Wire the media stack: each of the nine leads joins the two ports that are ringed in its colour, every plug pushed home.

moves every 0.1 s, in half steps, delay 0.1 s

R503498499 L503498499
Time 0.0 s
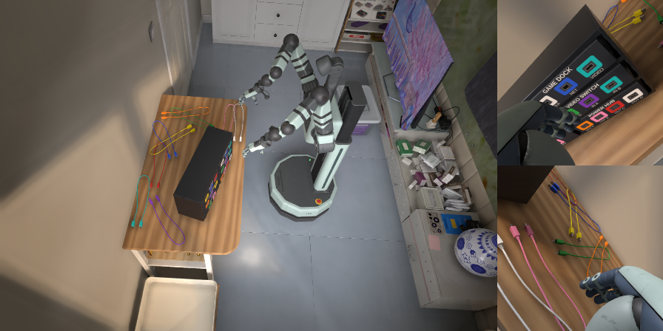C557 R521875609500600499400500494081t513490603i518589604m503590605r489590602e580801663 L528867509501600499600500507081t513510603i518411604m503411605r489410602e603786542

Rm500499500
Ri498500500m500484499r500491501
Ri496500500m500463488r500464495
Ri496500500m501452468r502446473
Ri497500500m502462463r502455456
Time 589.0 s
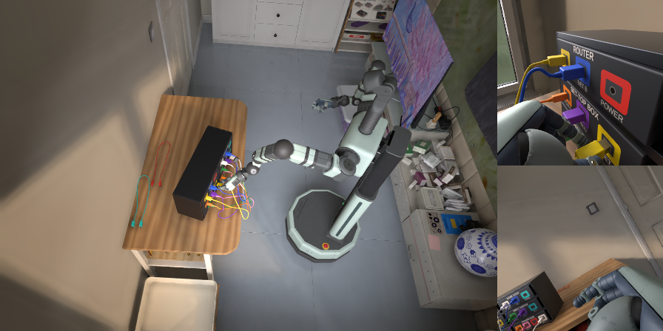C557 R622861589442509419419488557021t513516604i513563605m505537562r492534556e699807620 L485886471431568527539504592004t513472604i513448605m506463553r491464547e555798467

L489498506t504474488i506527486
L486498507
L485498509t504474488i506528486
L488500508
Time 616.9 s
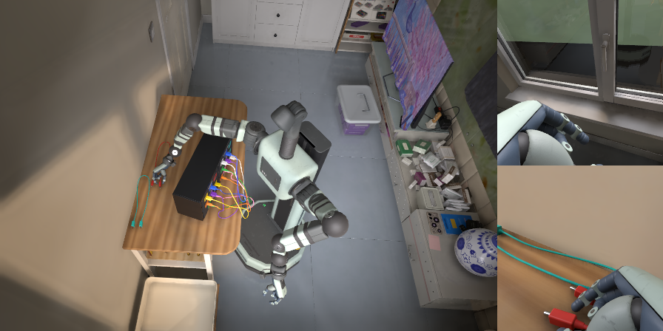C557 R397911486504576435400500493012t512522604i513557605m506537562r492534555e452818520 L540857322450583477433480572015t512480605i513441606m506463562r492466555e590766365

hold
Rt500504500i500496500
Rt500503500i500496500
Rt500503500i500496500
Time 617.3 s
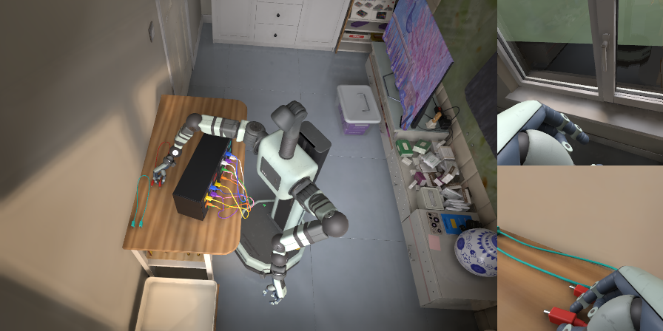C557 R397911487503575434400500495005t512527604i513553605m506537562r492534555e452818520 L540857322450583477433480572015t512480605i513441606m506463562r492466555e590766365

Rt500504500i500496500
Rt500500501
Rt501505498i501494498m500500499
Rt501510496i502489496m500500497r500500498
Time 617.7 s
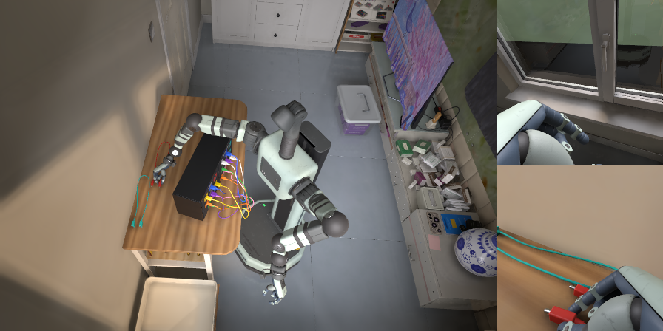C557 R397911487503575434400500495003t512528605i513550606m506537562r492534555e452818520 L540857322450583477433480572015t512480605i513441606m506463562r492466555e590766365

R502494501t502515494i503486494
R502490501t502515495i503486495m500500497r500500497
R502482501i502486495m500500497
R504472501r500500498
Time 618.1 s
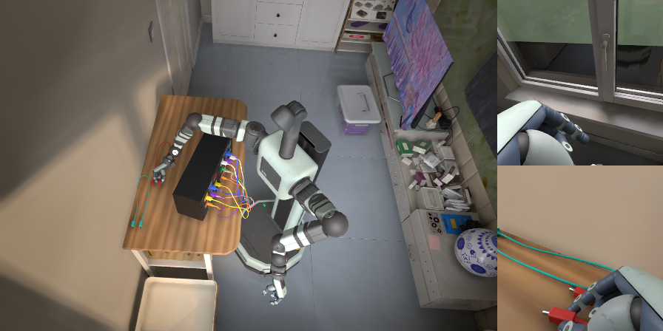C557 R397910487503575434400500495001t513529604i515549605m506537559r492534553e452817520 L540857322450583477433480572015t512480605i513441606m506463562r492466555e590766365

R502460501m500500497r500500498
R502454501
R503462499m500500497r500500498
R503474499
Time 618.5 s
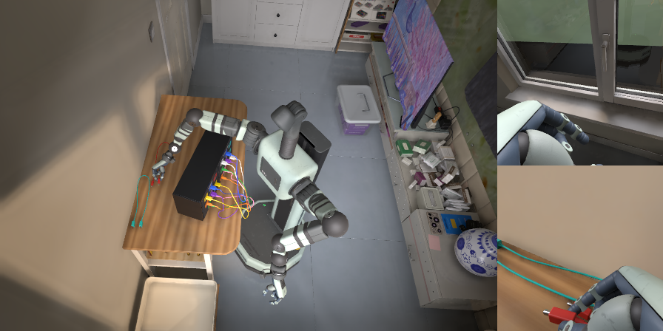C557 R397901487503575434400500495001t513529604i513549605m506537556r492534551e453810521 L540857322450583477433480572015t512480605i513441606m506463562r492466555e590766365

R502486501m500500498r500500498
hold
Rm500501498r500501498
hold
R502496501 L502500501
R504486501498504495500 L494502504503504503500
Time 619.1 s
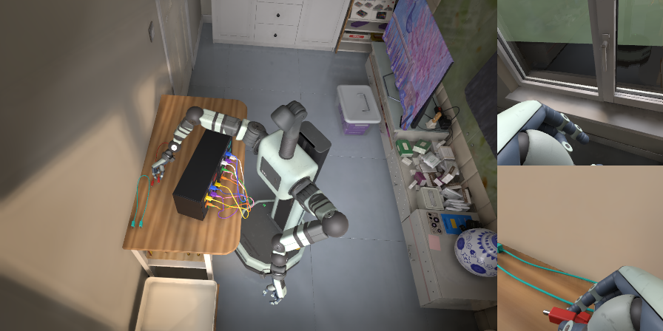C557 R397899487503575434400500495001t513529604i513549605m506538553r492535548e453807521 L540857322450583477433480572015t512480605i513441606m506463562r492466555e590766365

R503474503496508490500r500501499 L485502511508508507500
R505454504490512481500 L470504520516514515500
R508438507486516471500 L456508528521520522500
R507422509480520464500 L445512536526526528500
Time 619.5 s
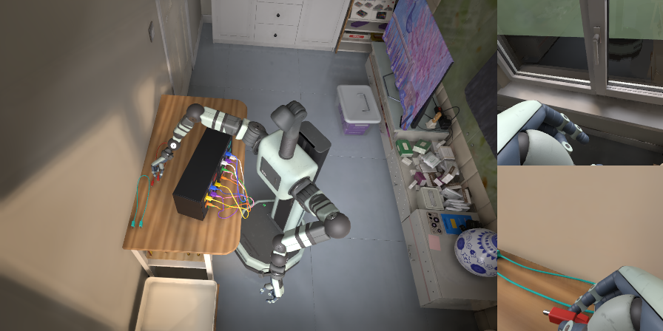C557 R398892487507571430401511501001t513529604i513549605m506538553r492536547e456798523 L534858326442581488441469575015t512480605i513441606m506463562r492466555e596769363

R507412509475520460500 L437514539531530530500
R509412510469516459500 L434514540531530530500
R509412510464512462500 L431514543530530532500
R507416509460506466500 L431516543530530532500
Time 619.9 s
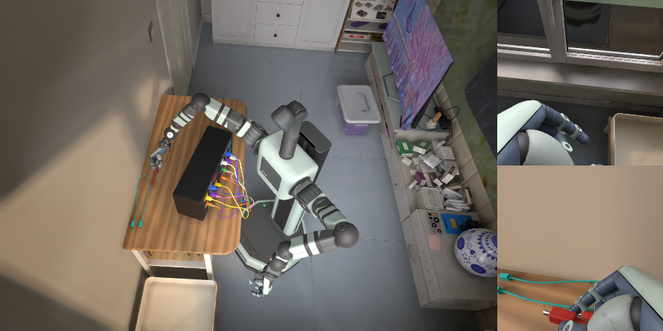C557 R400873489516551416409541509001t513529604i513549605m506538553r492536547e462788531 L519861336427565519467442574015t512480605i513441606m506463562r492466555e603780356

R506416507454502471500 L429516542532532532500
R507418505450498475500 L429518542532532532500
R507418503448494479500 L431518543530530532500
R506420500448490483500 L431518543531530530500
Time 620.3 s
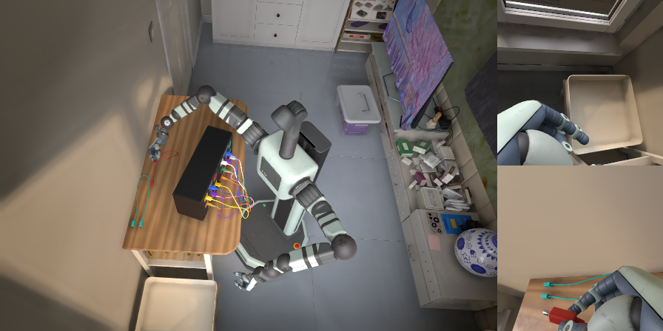C557 R401856490522520405419559494001t513529604i513549605m506538553r492536547e467792542 L505863345422542546496423563015t512480605i513441606m506463562r492466555e601789351

R505420498447488487500 L431518543531530530500
R505420498450490491500 L432518541529530529500
R503424497454492492500 L437518539527528528500
R503420497457492495500 L445516536524524525500
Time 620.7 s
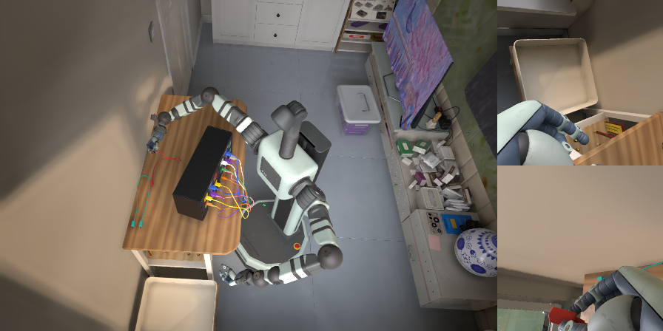C557 R402838490529481406427559465001t513529604i513549605m506538553r492536547e470806553 L489866355429512569526413542015t512480605i513441606m506463562r492466555e590799346

R503420497462496498500e504544512 L452514533522520520500
R503412497466498499500 L460512529519518516500
R502402494468502500500 L472510521514512514500
R501398492470506499500 L481506514509508510500
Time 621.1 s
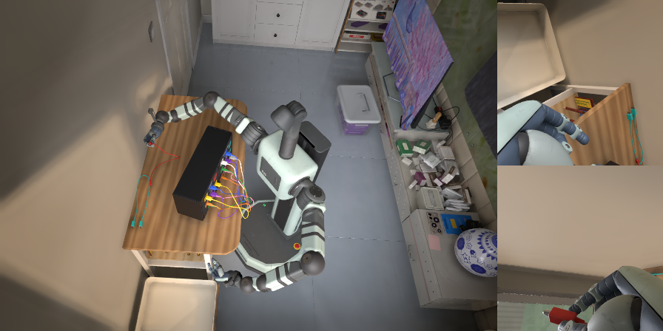C557 R401820490532454417431548446001t513529604i513549605m506538553r492536547e472816556 L478868363441489580545413521015t512480605i513441606m506463562r492466555e576811344

R499404491479510498500e522508520 L493502508505504504500
R499418491488510497500
R502422490491510496500
R499414487493514495500 L502498501
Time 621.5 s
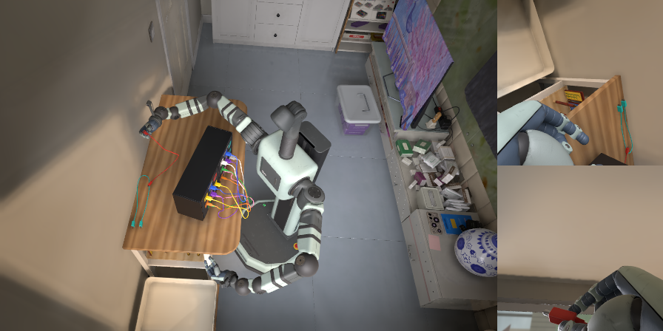C557 R400800488527440424428540443001t513529604i513549605m506538553r492536547e476818560 L475869365445483582549414515015t512480605i513441606m506463562r492466555e573815344

R498404484496518494500
R497402480499516491500
R497402475499512491500
R498406469499508491500e481444482
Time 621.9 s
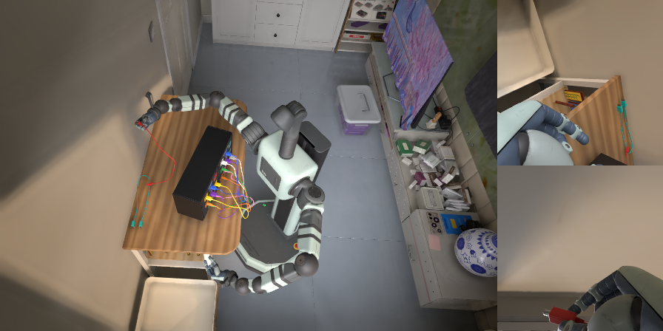C557 R398780485515436425424541450001t513530604i513549605m506538553r492536547e477818561 L475869365445483581549414515015t512480605i513441606m506463562r492466555e573815344

R498414467499504491500
R501420461499498491500
R502416458499496493500
R502422451499494493500
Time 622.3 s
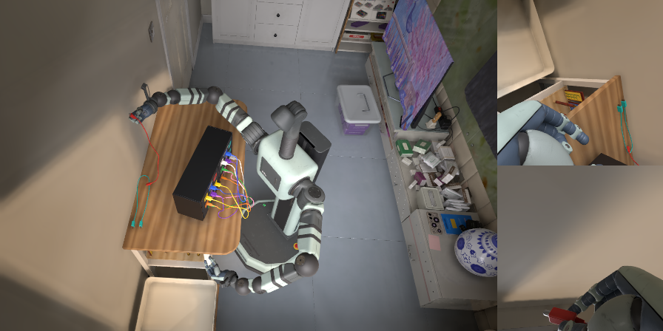C557 R397761478509435425426546451001t513530604i513549605m506538553r492536547e473806557 L475869365445483581549414515015t512480605i513441606m506463562r492466555e573815344

R503430445499492493500
R503434439500492494500
R504442432500496494500
R504452426503500493500
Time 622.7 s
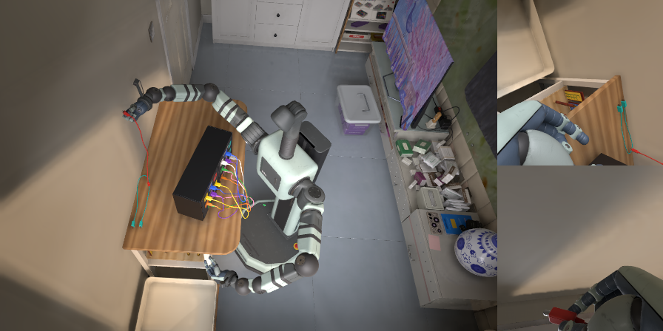C557 R397745466510434425431550447001t513530604i513549605m506538553r492536547e469793547 L475869365445483581549414515015t512480605i513441606m506463562r492466555e573815344

R504460422505504493500
R503470419506510491500
R503480417508514490500
R505488413510518491500
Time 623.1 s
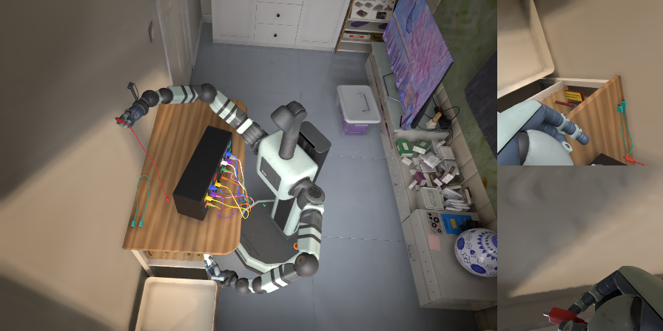C557 R396737449504436423433555451001t513530604i513549605m506538553r492536547e467783535 L475869364445483581549414515015t512480605i513441606m506463562r492466555e573815344

R503494413510522491500
R501500412510522491500
R500506414511524489500
R500510414511526489500
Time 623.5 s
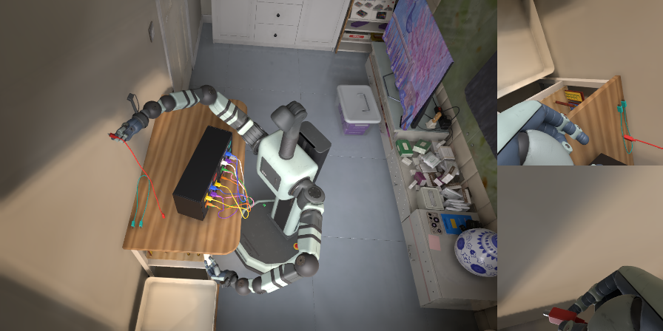C557 R396736429489442419431563465001t513530604i513549605m506538553r492536547e469773522 L475869364445483581549414515015t512480605i513441606m506463562r492466555e573815344

R502510415511526489500
R502512415511526489500
R501514416511526489500
R500514425509524489500
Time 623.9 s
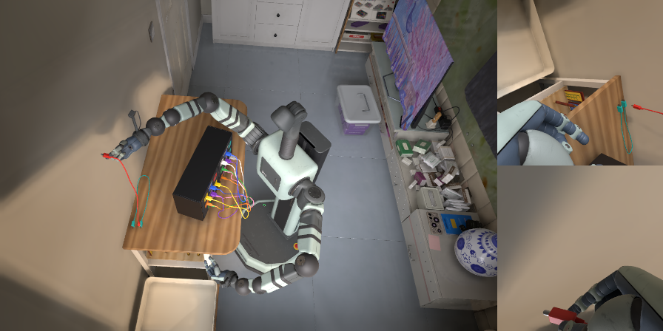C557 R395739410468451419431571484001t513530604i513549605m506538553r492536547e472766502 L475869364445483581549414515015t512480605i513441606m506463562r492466555e573815344

R501510438506522490500
R501508460505516493500
R503504477503508497500
R501502496501504498500
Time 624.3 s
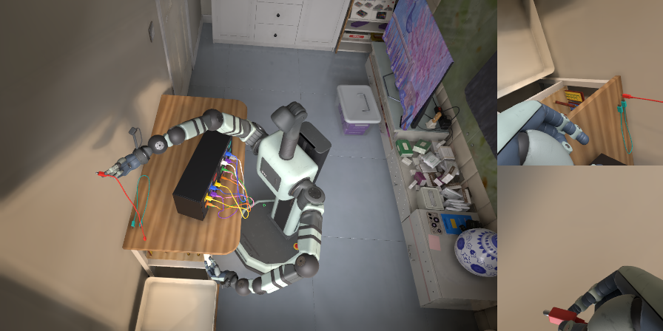C557 R394742395452459422436576499001t513530604i513549605m506538553r492536547e479767477 L475869364445482581549414515015t512480605i513441606m506463562r492466555e573815344

hold
hold
hold
R503498503
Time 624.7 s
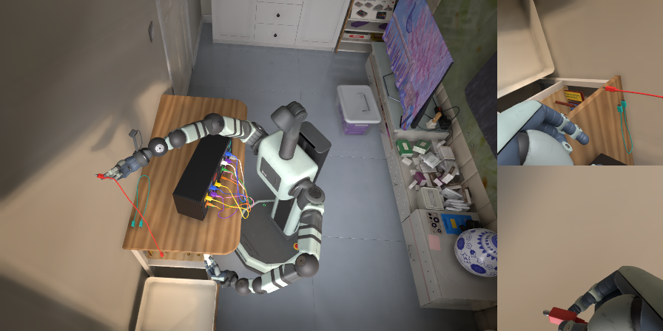C557 R394742395451459423436577500001t513530604i513549605m506538553r492536547e479768476 L475869364445483581549414515015t512480605i513441606m506463562r492466555e573815344

hold
hold
R502500505 L500498504
hold
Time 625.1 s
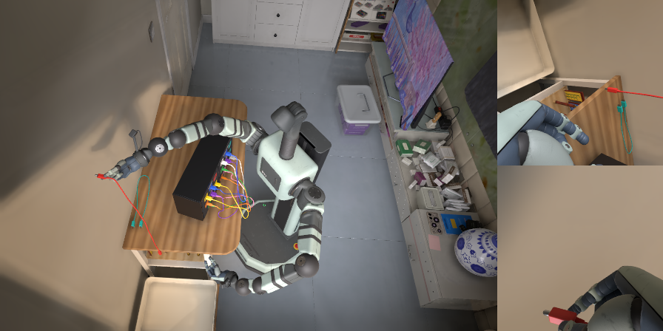C557 R394742394451459423436577500001t513530604i513549605m506538553r492536547e479768476 L475869364445483581549414515015t512480605i513441606m506463562r492466555e573815344

hold
hold
hold
hold
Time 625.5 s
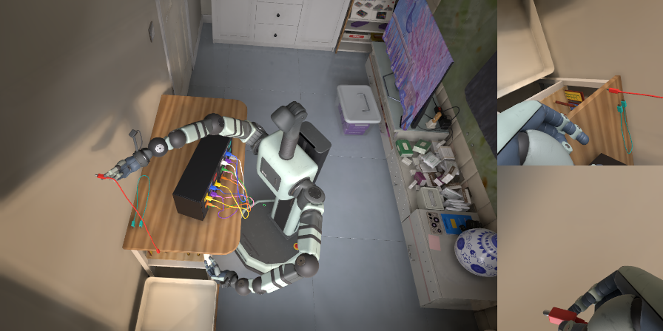C557 R394742394451459423436577500001t513530604i513549605m506538553r492536547e479768476 L475869364445483581549414515015t512480605i513441606m506463562r492466555e573815344

hold
hold
hold
hold
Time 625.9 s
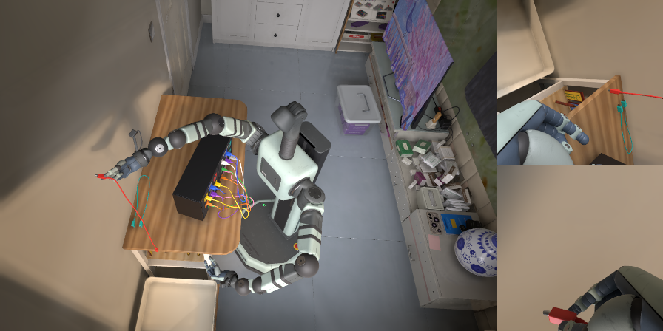C557 R394742394451459423436577500001t513530604i513549605m506538553r492536547e479768476 L475869364445483581549414515015t512480605i513441606m506463562r492466555e573815344

hold
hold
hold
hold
